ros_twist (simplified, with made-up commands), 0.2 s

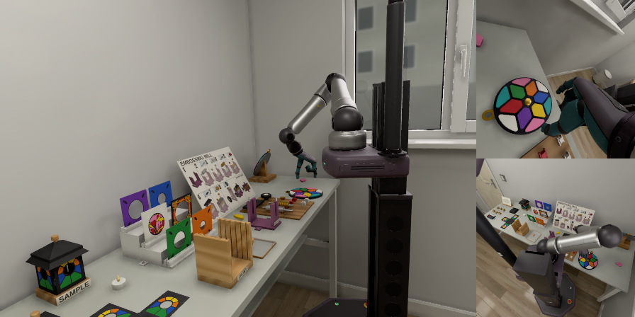R 209 -260 111, 6 -2 -100, -94 -34 -5, 51, tips 16 2 124, 15 93 126, 6 43 74, -10 40 66, -21 39 60. Base. Camera 277 1243 485, 18 -97 -18, -98 -17 -6

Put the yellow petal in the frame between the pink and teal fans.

twist: {linear: {x: 0.028, y: 0.083, z: 0.078}, angular: {x: -0.08, y: -0.17, z: -0.59}}
gripper: {position: 0.052}
thumb: {thumb_x: -0.007, thumb_y: -0.008, thumb_z: 0.001}
index: {index_x: 0.000, index_y: 0.000, index_z: 0.000}
middle: {middle_x: 0.000, middle_y: 0.000, middle_z: 0.000}
ring: {ring_x: 0.000, ring_y: 0.000, ring_z: 0.000}
little: {little_x: 0.000, little_y: 0.000, little_z: 0.000}
cmd_vel: {linear: {x: 0.000, y: 0.000}, angular: {z: 0.00}}
